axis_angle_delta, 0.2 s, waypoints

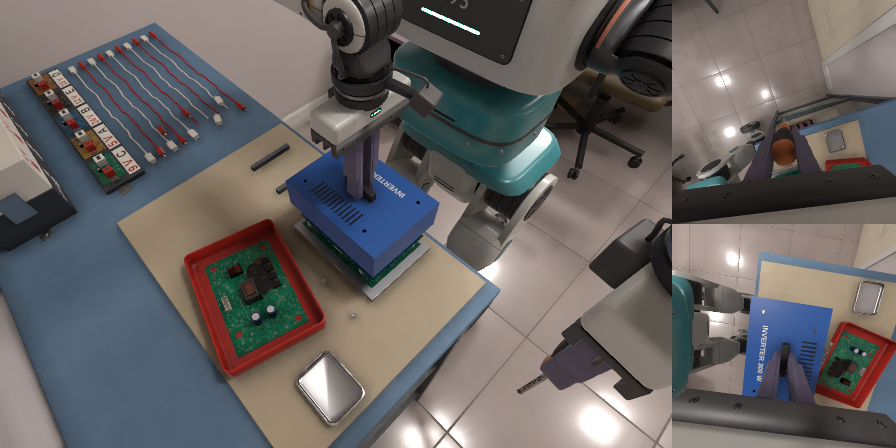R 345 26 164, 0 0 -100, 100 1 0, 14. L 406 363 253, 0 0 -100, 98 -18 0, 29. Base. Camera 615 302 614, -35 -45 -82, -74 67 -5

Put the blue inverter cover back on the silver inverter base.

right position: 0.0 0.1 -0.4; rotation: 0.87 0.47 0.16 0.3; gripper: 0.0
left position: 0.0 0.0 0.0; gripper: 0.0
base: 0.0 0.0 0.0
